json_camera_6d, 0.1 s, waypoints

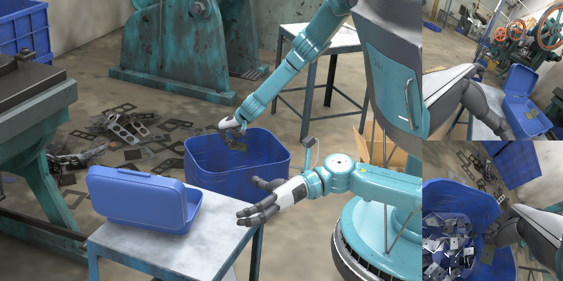R 70 11 2067, 13 74 66, -83 -29 49, 0, tips 15 39 124, 21 51 125, 5 52 125. L 68 123 1254, -94 11 32, 25 -40 88, 96, tips 15 36 106, 21 -130 107, 4 -130 108. Camera 1257, 4 -87 -48
{"right": {"position": [0.070, 0.011, 2.067], "rotation": [-0.550, 0.606, -0.574, -0.825, -0.289, 0.486], "gripper": 0.000, "thumb": [0.015, 0.039, 0.124], "index": [0.021, 0.051, 0.125], "middle": [0.005, 0.052, 0.125]}, "left": {"position": [0.068, 0.123, 1.254], "rotation": [-0.227, -0.908, -0.352, 0.250, -0.404, 0.880], "gripper": 0.096, "thumb": [0.015, 0.036, 0.106], "index": [0.021, -0.130, 0.107], "middle": [0.004, -0.130, 0.108]}}

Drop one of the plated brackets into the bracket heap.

{"right": {"position": [0.070, 0.008, 2.065], "rotation": [-0.546, 0.599, -0.585, -0.829, -0.287, 0.480], "gripper": 0.000, "thumb": [0.015, 0.037, 0.124], "index": [0.021, 0.052, 0.126], "middle": [0.005, 0.053, 0.125]}, "left": {"position": [0.067, 0.124, 1.254], "rotation": [-0.227, -0.908, -0.353, 0.249, -0.404, 0.880], "gripper": 0.096, "thumb": [0.015, 0.036, 0.106], "index": [0.021, -0.130, 0.107], "middle": [0.004, -0.131, 0.109]}}
